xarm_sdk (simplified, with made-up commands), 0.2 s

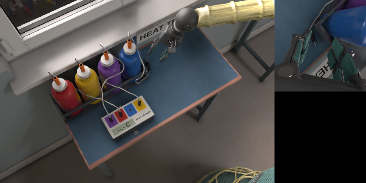R 833 -130 176, 26 33 -91, 87 32 37, 49. Base. Camera 449 388 1195, 28 -29 -92, -71 -70 0
arm.set_servo_cartesian([832.5, -129.7, 176.1, 158.0, -11.9, 115.0])
arm.set_gripper_position(370)
base.move(0.0, 0.0, 0.0)

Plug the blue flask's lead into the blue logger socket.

arm.set_servo_cartesian([841.1, -135.9, 160.8, 161.4, -8.8, 126.9])
